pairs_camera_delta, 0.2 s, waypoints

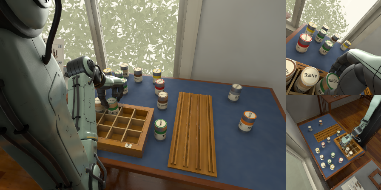R -138 27 811, 4 79 61, 52 -54 66, 42, tips 19 25 148, 31 85 150, 8 86 150, -14 51 67. Base. Camera 622, -3 -79 -61

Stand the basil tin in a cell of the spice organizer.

position x=+0 y=+7 z=+6 rotation rx=+0.3 ry=-0.2 rz=+0.3 grip=-14 thumb thumb_x=+0 thumb_y=+3 thumb_z=+0 index index_x=+0 index_y=-1 index_z=+0 middle middle_x=+0 middle_y=-1 middle_z=+0 ring ring_x=+0 ring_y=-1 ring_z=+1 | base forward=+0 left=+0 turn_left=+0.0
